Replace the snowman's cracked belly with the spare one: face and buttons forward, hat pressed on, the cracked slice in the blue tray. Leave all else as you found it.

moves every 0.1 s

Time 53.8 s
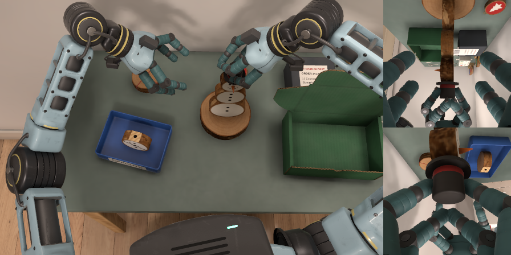C569 R518676354444582510481499402024t519481630i519522631m481505631r481496630e604638295 L490682355573568496505501600066t519541631i519459631m481459631r481541631e421686299

R499497499
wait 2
R500499498
R500500498t499521491i500466483m500470479r500530479
Rt500507497i500488496m500489494r500511494
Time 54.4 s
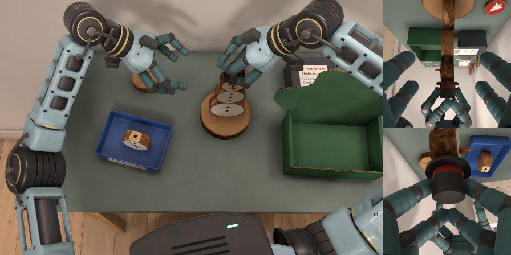C569 R518676354444582511481499402024t519481630i519522631m481505631r481496630e604639295 L490682354573568496505501600066t519541631i519459631m481459631r481541631e421686299

Rt500499500i500501500m500501500r500499500
Rt500497500i500503500m500503500r500497500
Rt500496500i500505500m500505500r500495500
Rt500486500i500513500m500521500r500478500
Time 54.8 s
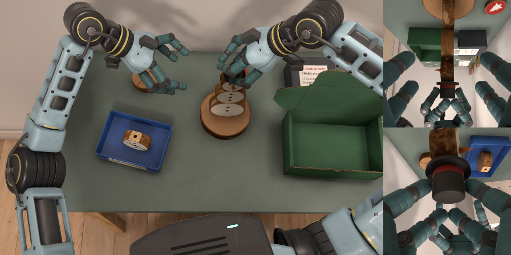C569 R518676354444582511481499402031t519478630i519525631m481509631r481493631e604638295 L490682354573568496505501600066t519541631i519459631m481459631r481541631e421686299

Rr500478500
Rt500494501i500506500m500517500
Rt500502501i500497500
Rr500496500
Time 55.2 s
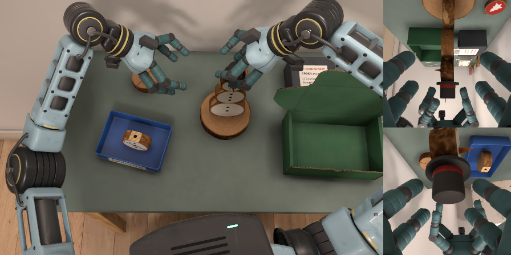C569 R518676354444582510481499402050t519468631i519534631m481528631r481472631e604638295 L490682354573568496505501600066t519541631i519459631m481459631r481541631e421686299

R500498498t500495500i500503500m500509500r500491500
R503489498t500489500i500510500m500512500r500487500
R507480496i500510500m500511500
R513474492
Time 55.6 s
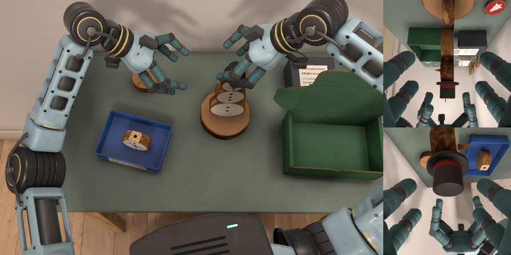C569 R519673354444582510481499402061t519461631i519538631m481538631r481462631e604638294 L490682355573568496505501600066t519541631i519459631m481459631r481541631e421686299

R519473486
R526474480
R530475476e519512484
R528477476
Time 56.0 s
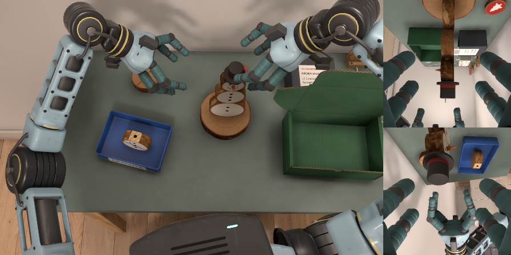C569 R528664348443582511480500402066t519459631i519541631m481541631r481459631e609640289 L490682354573568496505501600066t519541631i519459631m481459631r481541631e421686299

R522481479
R513487486
hold
hold
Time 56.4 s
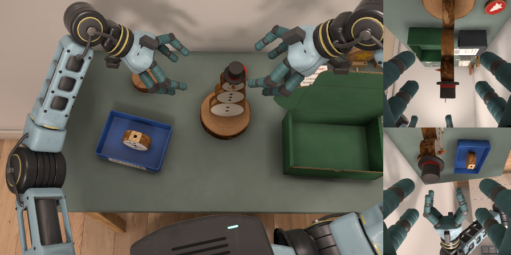C569 R533660344444582511481499402066t519459631i519541631m481541631r481459631e613643286 L490682354573568496505501600066t519541631i519459631m481459631r481541631e421686299

hold
hold
hold
hold
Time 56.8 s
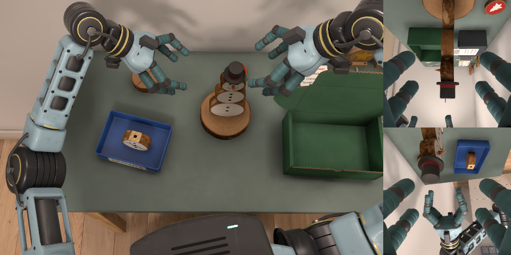C569 R533660344444582510481499402066t519459631i519541631m481541631r481459631e613642286 L490682354573568496505501600066t519541631i519459631m481459631r481541631e421686299

hold
hold
hold
hold
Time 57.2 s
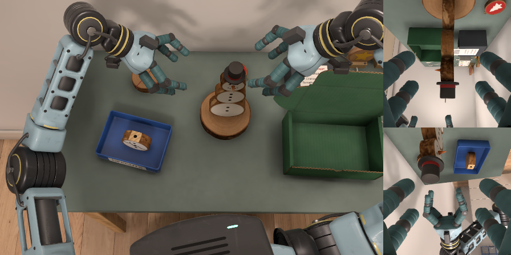C569 R533660344444582510481499402066t519459631i519541631m481541631r481459631e612642286 L490682354573568496505501600066t519541631i519459631m481459631r481541631e421686299

done
